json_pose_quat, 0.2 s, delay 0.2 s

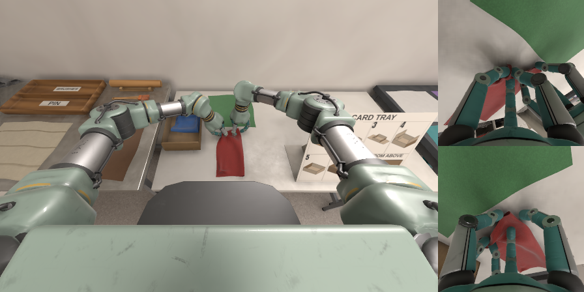R 587 -98 815, -3 2 -100, -86 -50 2, 32, tips 0 -24 146, 21 13 146, -21 12 146. L 565 -22 823, 11 -44 -89, 94 -26 24, 3, tips 0 7 148, 8 -6 148, -9 -7 147. Base. Head 0 57. Camera 97 0 1422, 54 0 -84, 0 -100 0
{"right": {"position": [0.587, -0.098, 0.815], "rotation": [0.000, 0.866, -0.499, -0.020], "gripper": 0.032, "thumb": [0.000, -0.024, 0.146], "index": [0.021, 0.013, 0.146], "middle": [-0.021, 0.012, 0.146]}, "left": {"position": [0.565, -0.022, 0.823], "rotation": [0.214, 0.788, 0.571, -0.086], "gripper": 0.003, "thumb": [0.000, 0.007, 0.148], "index": [0.008, -0.006, 0.148], "middle": [-0.009, -0.007, 0.147]}, "base": [0.000, 0.000, 0.000], "head": [-0.002, 0.994]}

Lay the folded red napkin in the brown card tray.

{"right": {"position": [0.587, -0.098, 0.813], "gripper": 0.025, "thumb": [0.000, -0.020, 0.146], "index": [0.018, 0.010, 0.146], "middle": [-0.018, 0.010, 0.146]}, "left": {"gripper": 0.004, "thumb": [0.000, -0.009, 0.139], "index": [-0.010, 0.006, 0.135], "middle": [0.007, 0.004, 0.136]}}
